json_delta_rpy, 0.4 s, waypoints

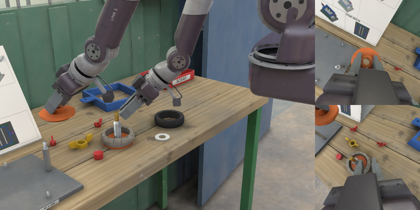R 515 83 879, 60 36 -71, 51 -86 1, 26. L 609 262 949, 68 8 -73, 12 -99 0, 35. Base. Camera -71 905 1312, 46 -80 -38, -87 -50 -1

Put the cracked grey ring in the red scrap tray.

{"right": {"position": {"x": 21.6, "y": 12.1, "z": -43.0}, "rotation": {"roll": 0.4, "pitch": 0.2, "yaw": -0.5}}, "left": {"position": {"x": 0.2, "y": -0.2, "z": 0.7}, "rotation": {"roll": -0.1, "pitch": 0.1, "yaw": 0.0}, "grip": 0.27}, "base": {"forward": 0.0, "left": -0.1, "turn_left": 0.0}}
